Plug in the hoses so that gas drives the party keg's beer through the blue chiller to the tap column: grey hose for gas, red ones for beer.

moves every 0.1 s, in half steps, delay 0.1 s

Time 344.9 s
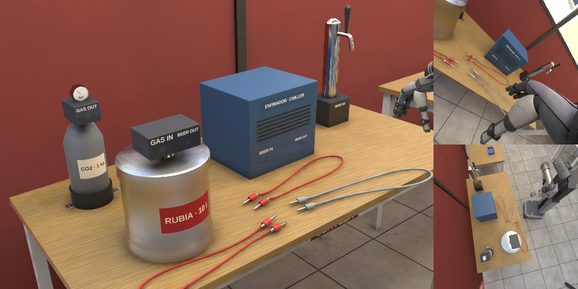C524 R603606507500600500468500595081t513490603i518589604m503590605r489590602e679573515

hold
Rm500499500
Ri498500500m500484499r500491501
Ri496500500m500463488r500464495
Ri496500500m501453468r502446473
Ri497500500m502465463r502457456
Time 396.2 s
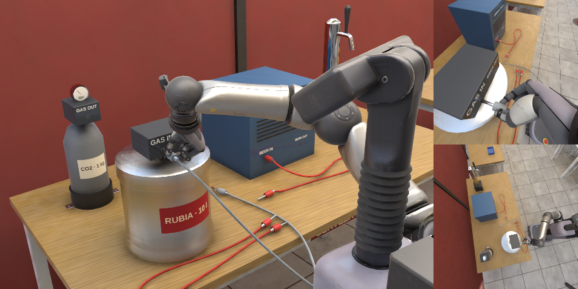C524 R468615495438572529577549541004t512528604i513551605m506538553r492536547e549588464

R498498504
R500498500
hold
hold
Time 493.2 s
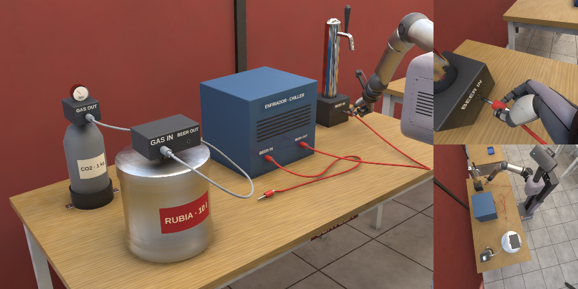C524 R623673696431566530570550551005t513527604i513551605m506538553r492536546e644577621

hold
R498500500
R496500504t502526489
R494500508
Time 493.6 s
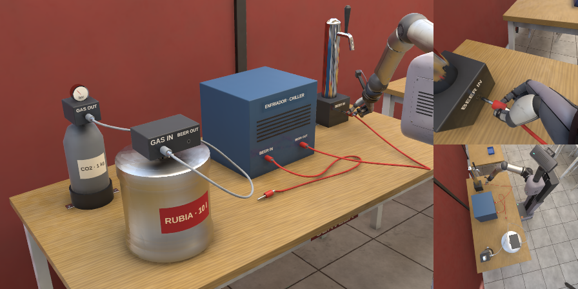C524 R623673697431566530570550551005t513527604i513551605m506538553r492536546e643578621

R491498509
R491498509
R491496509
hold
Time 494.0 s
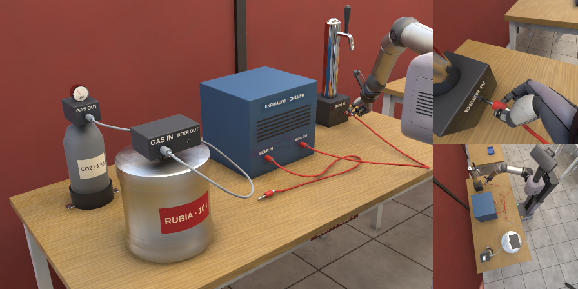C524 R622674699431566530570550551005t512527604i513551605m506538553r492536546e637580620

R496498502
hold
hold
hold
R496496504
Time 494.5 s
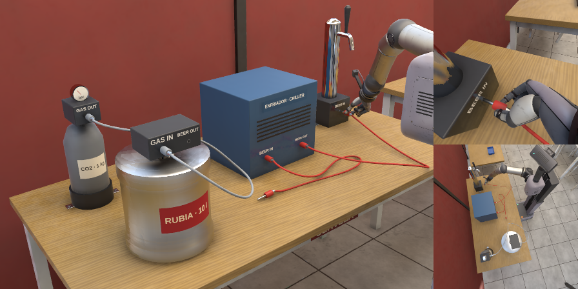C524 R621674699431566530570550551005t512527604i513551605m506538553r492536546e635581620

R490496507
R485494511
R485496509
R483494509t505525489
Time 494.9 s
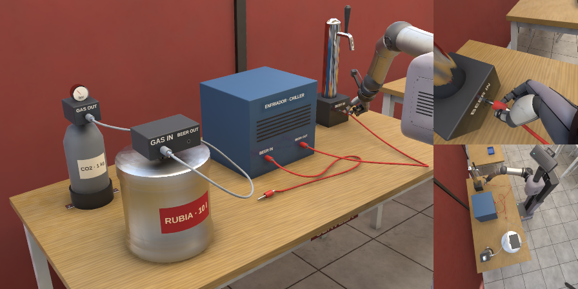C524 R620673701431566530570550551005t511527604i513551605m506538553r492536546e633583619

R481496509
R483496511
R489494511
R494494508
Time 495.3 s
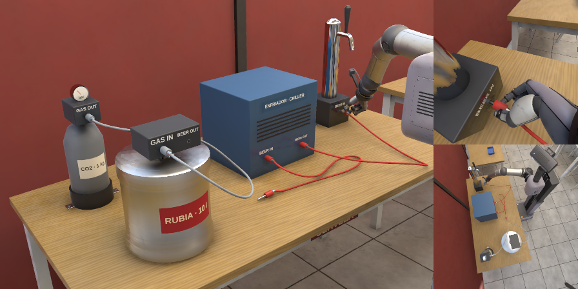C524 R619673702432567530570550550005t512527604i513551605m506538553r492536546e630585618

R492496505
hold
hold
R494498502t505520493i504480492
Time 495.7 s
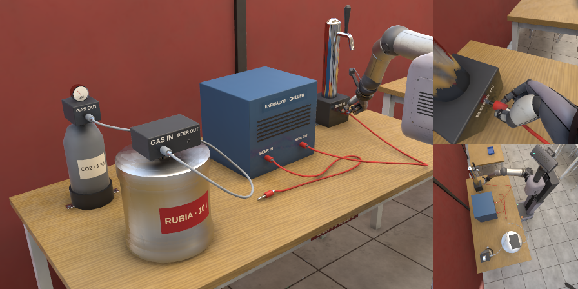C524 R619673702432567530570550551005t511527604i513551605m506538553r492536546e630586618

R496498498t502507498i501493498
Rt500499500i500501500
R498498496t500498500i500502500
R503498492500498498500t500497500i500503500
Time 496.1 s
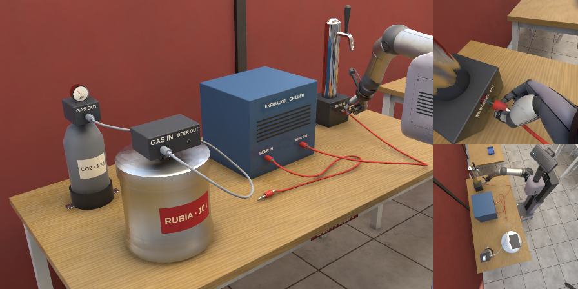C524 R619673702431566530570550551007t511526604i513553605m506538553r492536546e631585619

R509498483498498498500t500497500
R511498479496498498500i500502500
R514498477496500498500t500498500i500501500m500499502r500499502
R509498483496500498500t501499500m500499506r500499504
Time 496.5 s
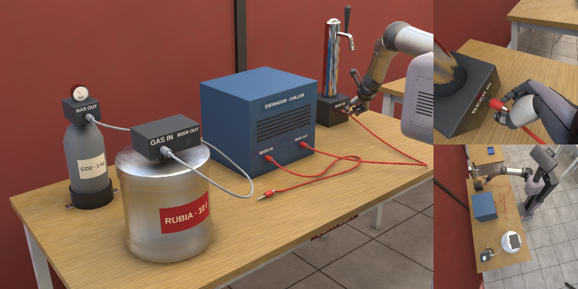C524 R620673700432567529570550551011t511523604i513556605m506538553r492536546e632583619

Rm500498506r500499504
Rm499500505r500499505
Rr500499505
Rm500500502
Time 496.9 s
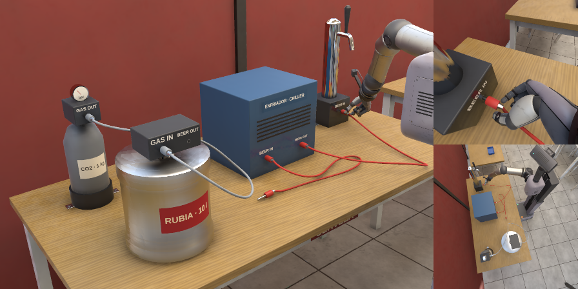C524 R621673698432568527571550550011t512522604i513556605m505536559r492534552e632581619

Rt501503500i500496500m500500503r500500503
Rt501504500i500495500
R500498496i500495500
Rt500503501i500495500
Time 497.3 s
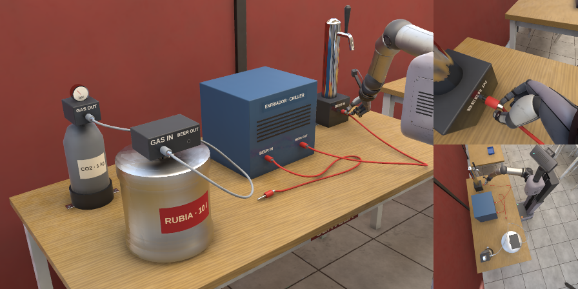C524 R621673698432568527571550550008t512525604i513554605m505536562r492534555e632581619

Rt500503501i501495500
Rt500504500i501495500
Rt500506500i501494500
Rt500506500i500499500
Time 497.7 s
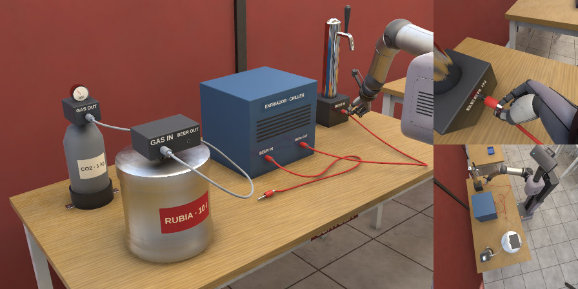C524 R621673698432568527571550550001t513529605i513549606m505536562r492534556e632581619

Rt500507498i501491497
Rt502520491i504478489m500500498r500500498
Rt504533482i507465480m500500497
Rt503526488i505472487r500500497
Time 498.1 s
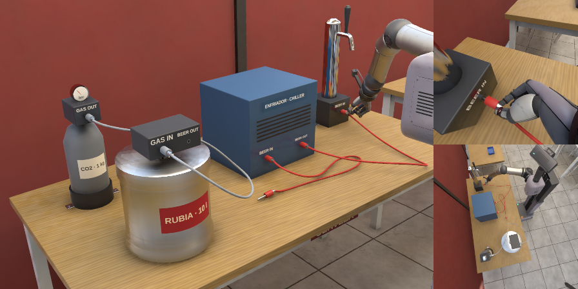C524 R621673698432568527571550550000t513531605i513547606m505536561r492534555e632581619

Rt502520492i504478491m500500497
Ri504478490m500500497r500500498
Rt503524489i505474487r500500498
Rt502521492i504478490m500500497r500500498
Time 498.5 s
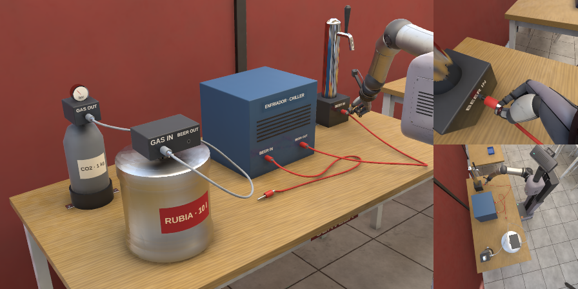C524 R621673698432568527571550550000t513531605i514547606m505536558r492534552e632581619

Rt503524489i505474487r500500498
R494496502t503528487i506471485m500500497r500500498
R490494503t504531484i507468481r500500498
R488492507t505534481i508465478m500501498r500501498
R483492509t506536479i509462475
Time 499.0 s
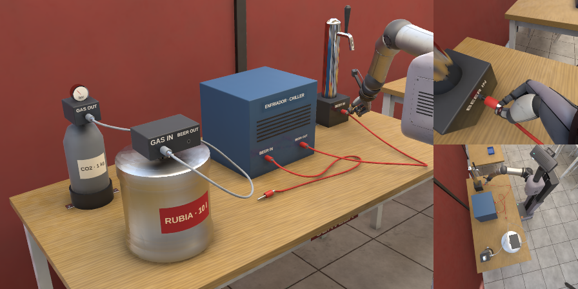C524 R621673698432569527571550550000t512531605i513547606m505536554r492534549e632581618

R481492511m500501499r500501499
R477490513r500501499
R475490514
R473490518
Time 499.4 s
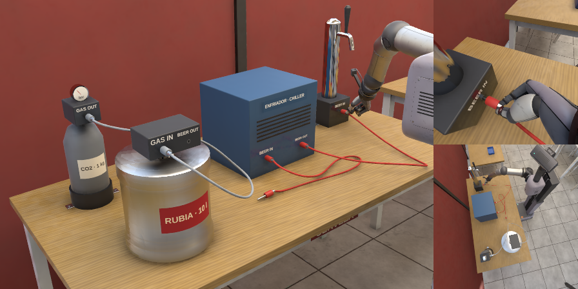C524 R621673698433569527571550549000t511533604i513548606m505538553r492535548e630582618

R471490520
R468492524502500500500
R468494526500500500500
R466494528500500498500
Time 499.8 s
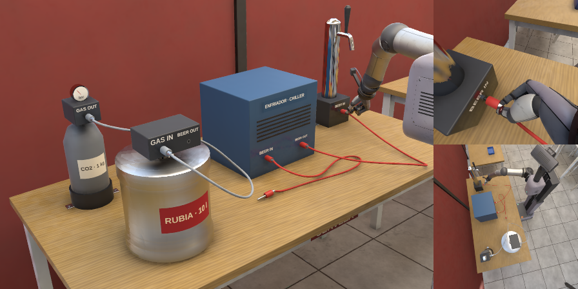C524 R621673699434570527572550548000t511534604i513549607m505538553r492536547e628584617

R473494520
hold
hold
hold
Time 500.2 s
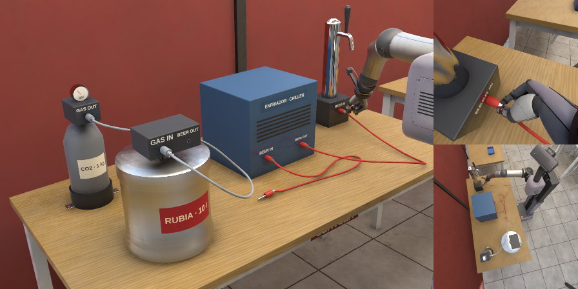C524 R619673701435571526573549547000t511535604i513550607m505538553r492536547e625588616

R486494505t507532480
R492496499t505523488i506469484m500500502r500500501
R494498498t503502498i502491495m500500504r500499504
R494496498t502487501i500507498m500499508r500500506
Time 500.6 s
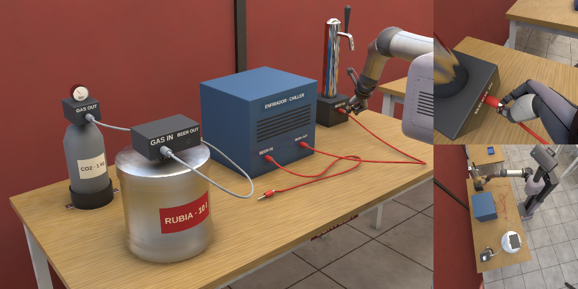C524 R619673701435571527573549547000t511534604i513549607m505538554r492536548e626586617

R498488496502500502500t502485501i500510498m500499504r500499505
R508476493t501484501i500510499m500500502r500499504
R529460482t500493500m500500502r500499503
R544448467i500502500m500500502
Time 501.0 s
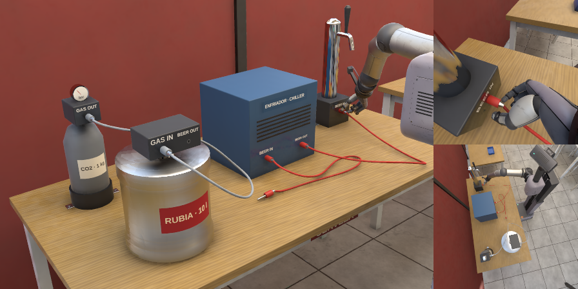C524 R619671700434570527572550548014t513521604i513559605m505537559r492534554e627583617

R556440445500498498500t500501500i500499500m500500503
R557440425500494494500i500498500
R552450409501486488500
R543460399501476482500
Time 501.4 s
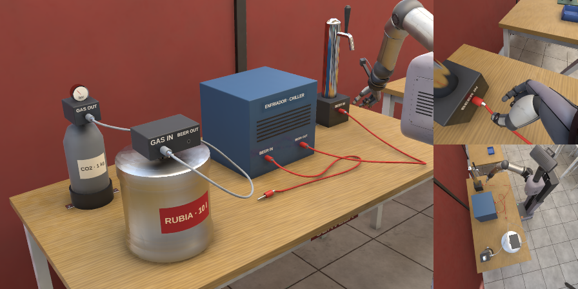C524 R629661691435571527573548549016t513520604i513560605m505537562r492534555e636566616

R528468404503468478500
R515472417505466478500
R506478440505472480500
R503486460503480486500
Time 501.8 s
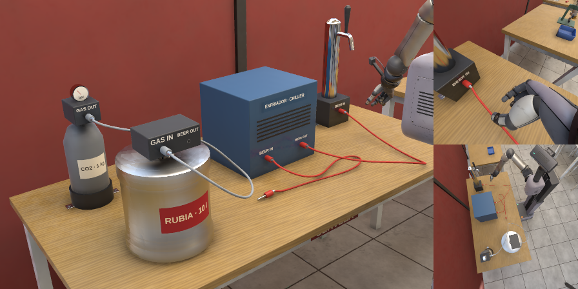C524 R635656675440578518568538563016t513520604i513559605m505537562r492534555e662553612

R501492478501488492500
hold
hold
hold
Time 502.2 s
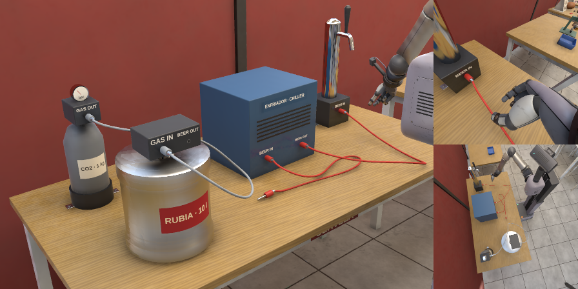C524 R635654671443581514565534568016t513520604i513559605m505537562r492534555e665551610

hold
B499503502
B495510510
B489520520
B483530531
